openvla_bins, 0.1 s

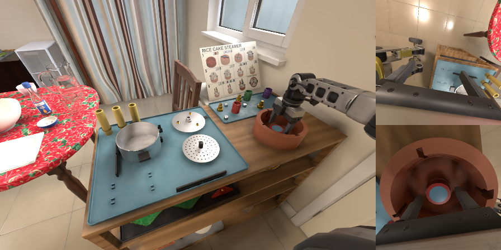R 399 8 661, -1 76 65, 20 63 -75, 80. L -332 93 207, 0 76 64, -33 -61 72, 110. Base. Head -22 40. Camera 478, 0 -76 -65

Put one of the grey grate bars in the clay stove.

128 118 120 128 128 128 186 128 128 128 128 128 128 255 128 128 128 128 128
